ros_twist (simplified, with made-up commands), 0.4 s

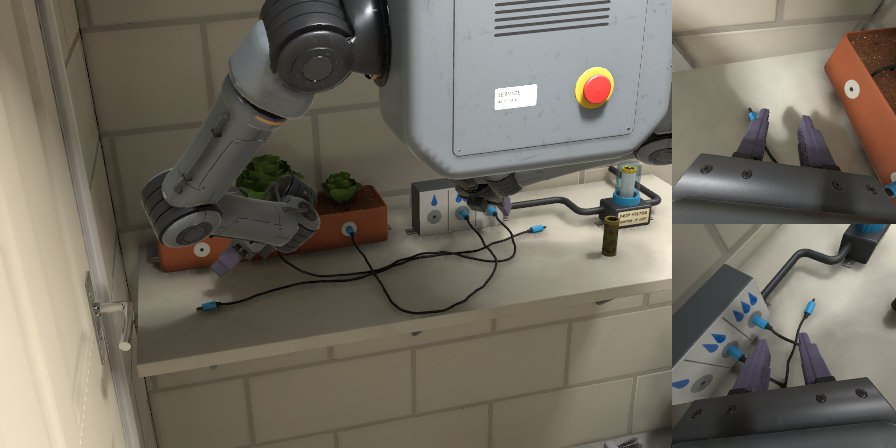R 558 -224 93, 49 -53 -69, -73 -68 0, 38. L 500 360 82, 32 65 -69, 90 -43 0, 38. Base. Camera -895 410 785, 89 -18 -42, -22 -97 -5

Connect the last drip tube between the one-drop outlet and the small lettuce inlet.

right_twist: {linear: {x: 0.018, y: 0.010, z: -0.042}, angular: {x: 0.00, y: 0.00, z: -0.61}}
right_gripper: {position: 0.038}
left_twist: {linear: {x: -0.067, y: 0.057, z: -0.058}, angular: {x: -0.01, y: 0.00, z: 0.84}}
left_gripper: {position: 0.038}
cmd_vel: {linear: {x: 0.000, y: 0.000}, angular: {z: 0.000}}
